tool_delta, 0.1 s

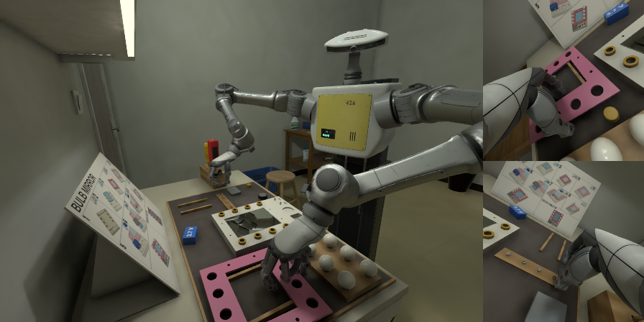R -108 363 848, -11 97 -22, -89 -20 -42, 2, tips 18 38 122, 19 64 124, 7 47 80, -11 44 71. L 87 398 398, 3 100 1, 92 -3 38, 65, tips 12 -11 134, 25 -92 135, 7 -92 136, -11 -43 71. Base. Camera 426, -1 29 96, 100 5 0

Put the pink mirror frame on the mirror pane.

R500500500500500500499t500499500i500500500m500500500r500500500 L500500500500500500489t501493500i500508501m500507500r500500500 B500500500
